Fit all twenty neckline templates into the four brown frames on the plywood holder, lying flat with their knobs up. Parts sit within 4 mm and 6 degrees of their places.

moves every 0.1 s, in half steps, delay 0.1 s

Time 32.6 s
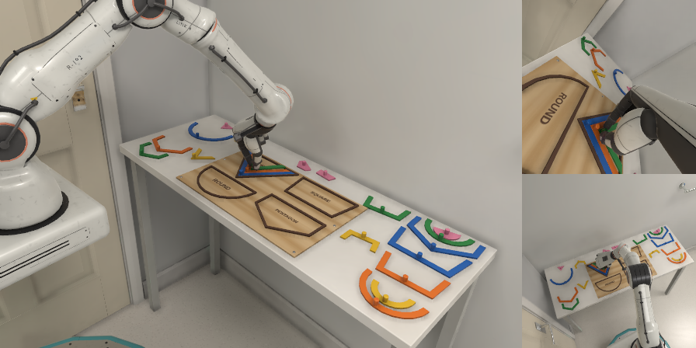C530 R501661549516597516443496582000t522553676i523580678m509564589r485561579l469559572e447531473

R498498499496500505500
R502500501493500508500
R501500503491500507500
R500500500494500504500
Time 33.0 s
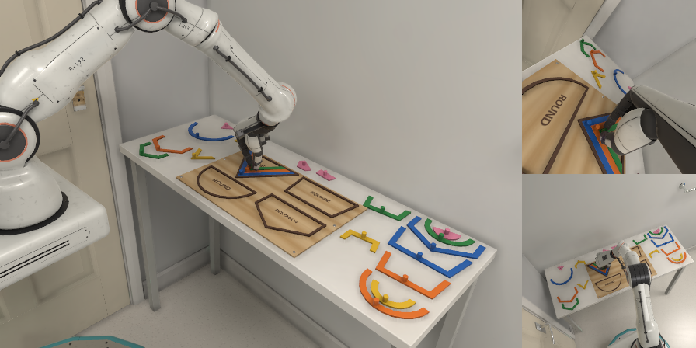C530 R501661549512599512444496583000t522553676i523580678m509564589r485561579l469559572e448533474

hold
hold
R500498500500500500500
hold
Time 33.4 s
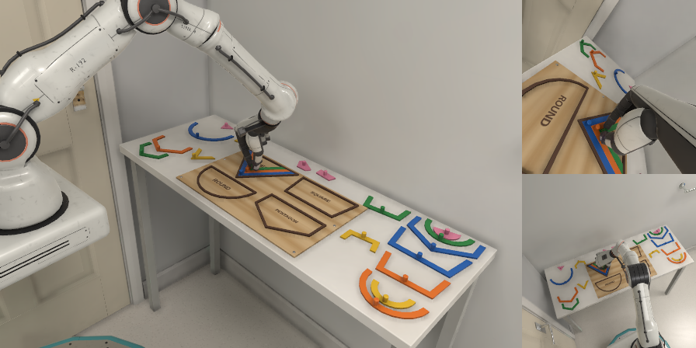C530 R501661549511599510444497583000t522553676i523580678m509564589r485561579l469559572e448534474

hold
Rt502507498i501493498
Rt500502499i500498499
Rt500499500i500501500
Rt500499500i500501500
Rt500498500i500502500
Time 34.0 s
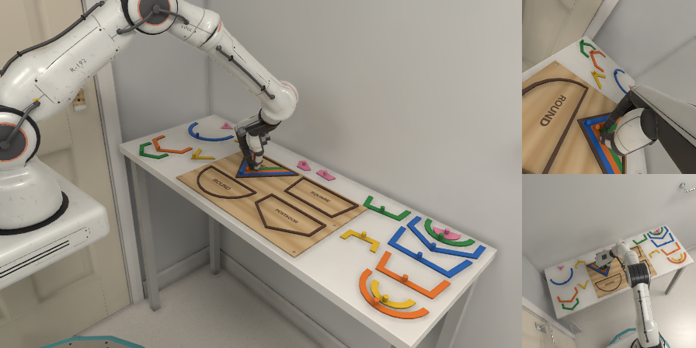C530 R501661549511599510444497583000t522551676i523581678m509564589r485561579l469559572e448534474

Rt500498500i499502500
Rt500496500i499504500
Rt500497500
Ri500502500
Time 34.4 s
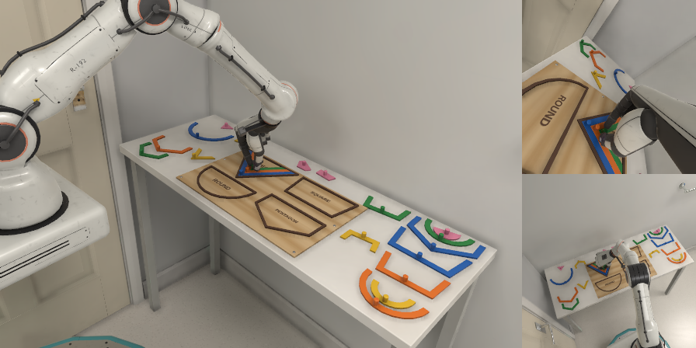C530 R501661549511599510444497583003t522549676i522583678m509564589r485561579l469559572e448534474

Rr501500500l499500500
R498494499
R498480499
R494466504i500501500m500500503r500498503l501498503
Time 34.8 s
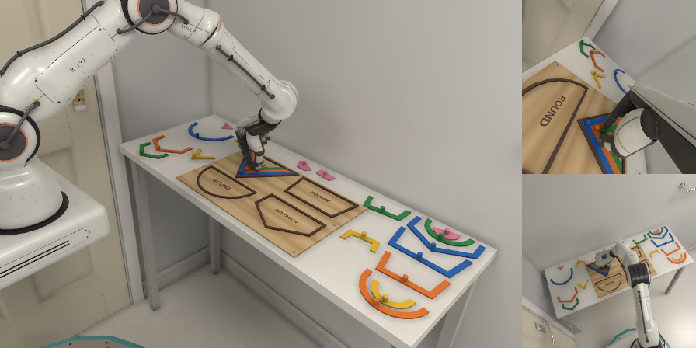C530 R501661549511599510444497583006t521547676i522585678m509564589r486561579l468559572e448534474

R475464527499498502500m500498509r499497509l501499505
R452472552496494505500m500499506r499499507l501499506
R439486569494494504500m499499509r500499504l501499503
R434492577497494503500m499499507r500500503l502497505
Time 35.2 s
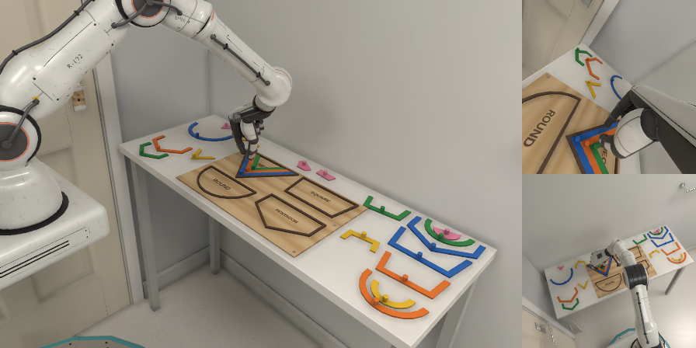C530 R494654557508599509442498581006t521547676i523586678m509563597r486558587l469558578e445531476

R432498577497492503500m500499507r500500503
R430496580497492503500m500500503r500500503l501499504
R431498579499494504500m500500502r500500503
R432498577499494504500l500501502
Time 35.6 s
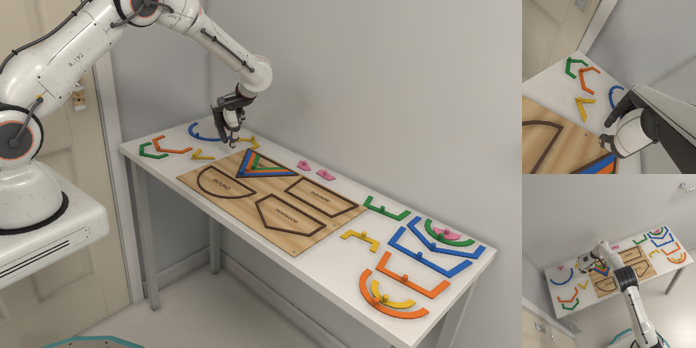C530 R479654575506600505437499578005t521547676i523586678m509562604r486558591l470555583e439533486

R429498578498494506500r500499502
R432498577499494504500l500500501
R431498579499494504500
R435502574499494504500
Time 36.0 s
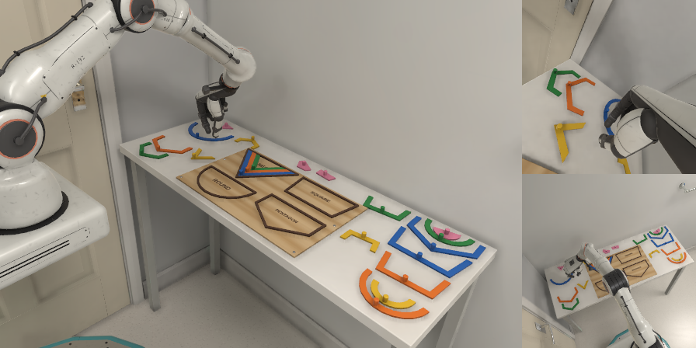C530 R464654592503600502434500575005t521547676i523586678m509561605r486557594l470555585e434539495

R443508566499494504500
R455512551499496502500
R473516532499498502500
R485516516501498503500
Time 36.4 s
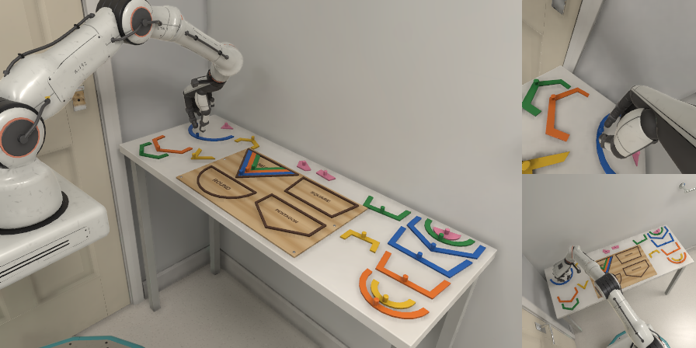C530 R452656605501600499431501572005t521547676i523586678m509561605r486557594l470555585e429548504

R497510503
R498502499
hold
hold
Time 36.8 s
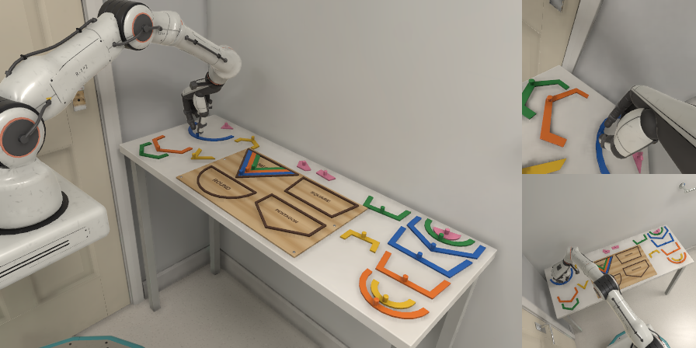C530 R450659607500600500430500572005t521547676i523586678m509561605r486557594l470555585e429551506

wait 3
R503496497
hold
R501498496
hold
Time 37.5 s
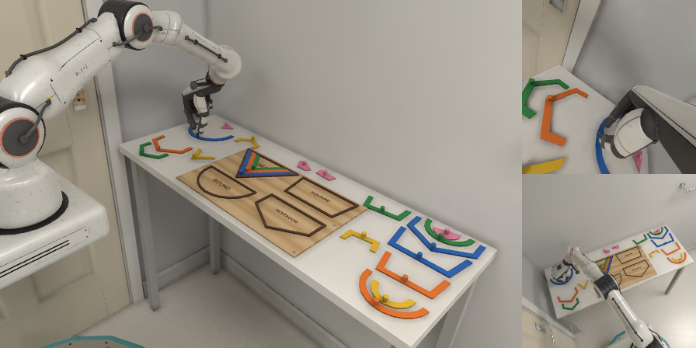C530 R451659607500600500430500572005t521547676i523586678m509561605r486557594l470555585e429551506

hold
R501506498
R501516498
R501520498
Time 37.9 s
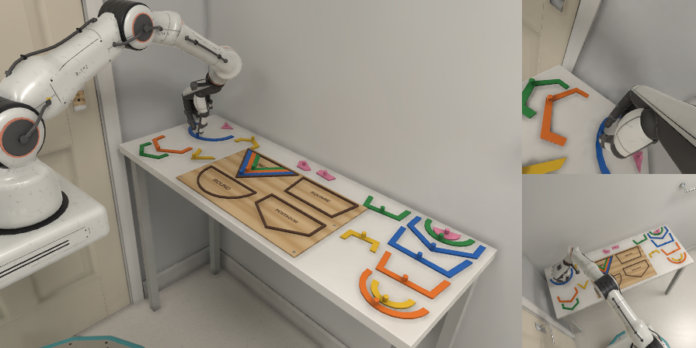C530 R451659607500600500430500572005t521547676i523586678m509561605r486557594l470555585e429551506

R499516497
R499508497
hold
R501498496i499500500
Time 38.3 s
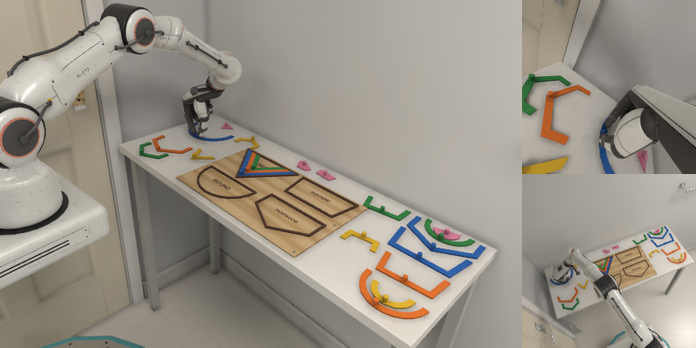C530 R451663607499600500430500572005t521547676i523586678m509561605r486557594l470555585e430553507

hold
Rt500501500i500497500
Rt500504500i501495500
Ri501495500
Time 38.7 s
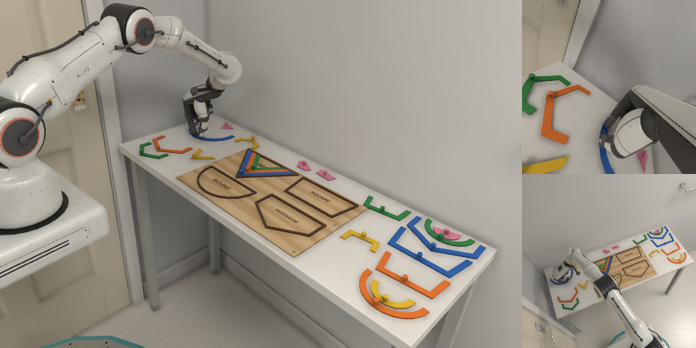C530 R451663607500600500430500572004t522548676i522584678m509561605r486557594l470555585e430553507

Rt500499500i501495500
Ri500495500
Ri500494500
hold
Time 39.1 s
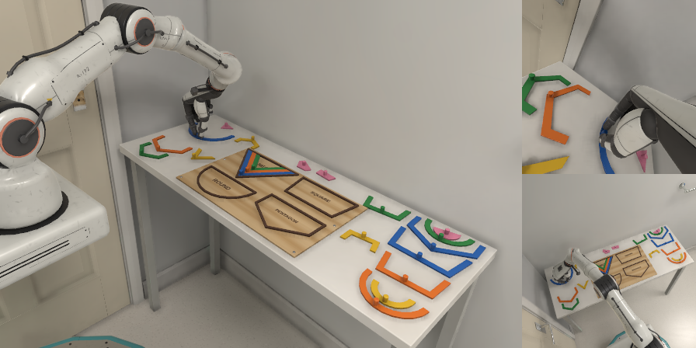C530 R451663607500600500430500572001t521547676i523578679m509561605r486557594l470555585e430553507

Rt500504499i500497498m500500499r500500499l501500499
Rt501509498i501495497m500500496r500501496l501501497
Rt501512497i501492496m500500495r500500496l501501496
R501496498t501510497m500500495r500500496l501501496
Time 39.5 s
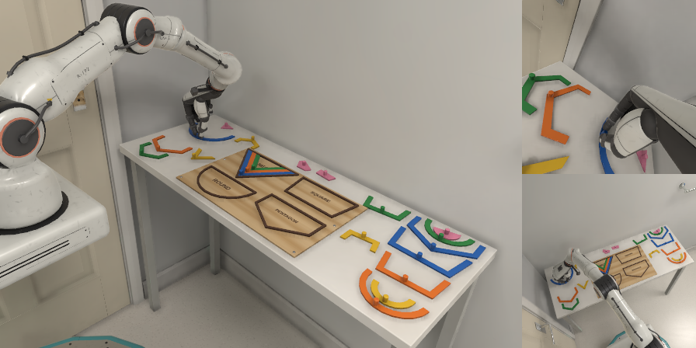C530 R451663607500600500430500572000t522549676i523577678m509562602r486557591l470556583e430553507

R501482498t501509498m500500495r500500496l501501496
R500464494t501508498m500500496r500500496
R503450475501502498500m500500496r500501496l500501497
R508448452503504499500m500500496r500501496l500500497
